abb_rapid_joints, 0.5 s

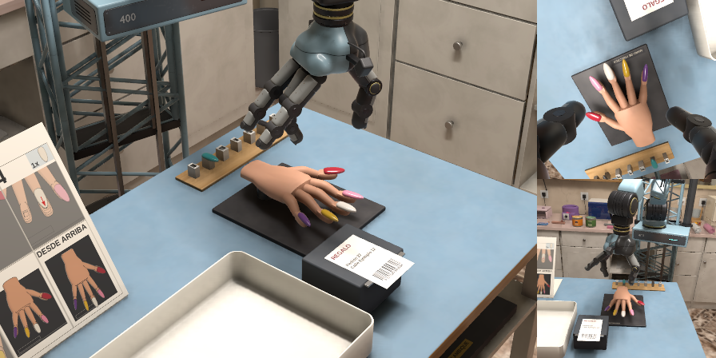R joints -16 38 -23 89 14 56 88, 789 2 1041, 0 -3 -100, -15 -99 3, 89, tips 0 -57 176, 30 124 157, 0 55 178, -30 124 157. Torso joints 525. Camera 1779 -735 1751, -71 45 -55, 54 84 -2
MoveAbsJ [-16.2,37.5,-22.8,89.0,14.5,56.5,88.2], vmax, fine, tool0;
g_MoveTo 88.7;
Set_thumb [0.0,-57.0,175.9];
Set_index [30.3,124.3,157.3];
Set_middle [0.0,55.0,178.5];
Set_ring [-30.3,124.2,156.8];
Set_torso [524.8];

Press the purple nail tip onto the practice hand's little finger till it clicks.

Stop;
